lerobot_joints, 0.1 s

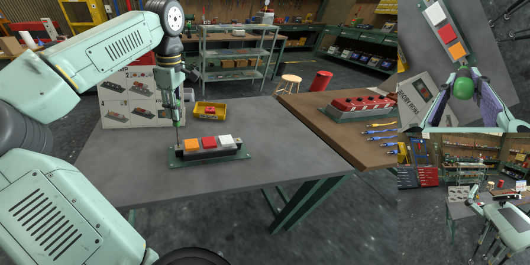R joints -58 119 70 94 59 105 71, 678 19 224, 0 1 -100, -89 45 0, 29. Torso joints 616. Base. Head -7 40. Camera 241 -10 495, 76 -9 -64, -11 -99 0
{"j1.pos": -57.8, "j2.pos": 118.8, "j3.pos": 70.1, "j4.pos": 94.5, "j5.pos": 58.8, "j6.pos": 105.4, "j7.pos": 70.5, "grip.pos": 24, "t1.pos": 616.2, "forward.pos": 0.0, "left.pos": 0.0, "turn_left.pos": 0.0, "pan.pos": -6.6, "tilt.pos": 40.1}

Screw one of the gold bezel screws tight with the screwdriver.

{"j1.pos": -58.1, "j2.pos": 118.7, "j3.pos": 69.9, "j4.pos": 94.6, "j5.pos": 58.7, "j6.pos": 104.8, "j7.pos": 42.2, "grip.pos": 22, "t1.pos": 616.1, "forward.pos": 0.0, "left.pos": 0.0, "turn_left.pos": 0.0, "pan.pos": -6.5, "tilt.pos": 40.1}
